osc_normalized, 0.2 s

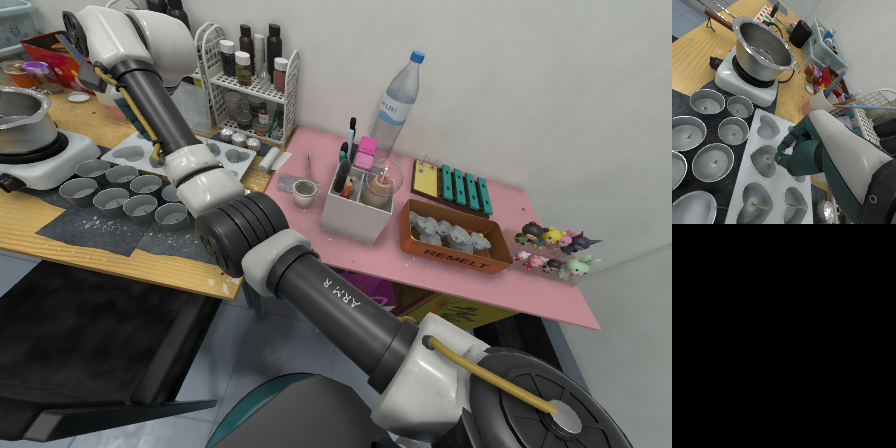R 790 -48 77, 1 1 -100, 87 50 1, 0, tips 15 41 124, 16 55 125, 6 44 71, -10 41 63, -21 39 57. Base. Head -38 36. Camera 231 -55 430, 39 -50 -78, -57 -79 22

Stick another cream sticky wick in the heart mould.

[-0.006, -0.006, -0.106, 0.022, -0.017, 0.000, 1.00, 0.000, 0.000, 0.000, 0.000, 0.000, 0.000, 0.000, 0.000, 0.000, 0.000, 0.000, 0.000, 0.000, 0.000, 0.000, 0.000, 0.000, 0.000, 0.000, 0.000]
